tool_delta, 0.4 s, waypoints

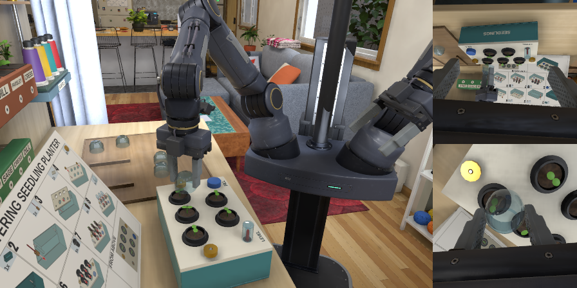R -64 361 608, 0 100 1, 91 0 -42, 47. L 319 241 585, -68 74 -6, 8 0 -100, 110. Base. Camera 1364, 1 41 91, 100 -2 0

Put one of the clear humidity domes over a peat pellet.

R415566498500499489499 L500500500500500500500 B500500500
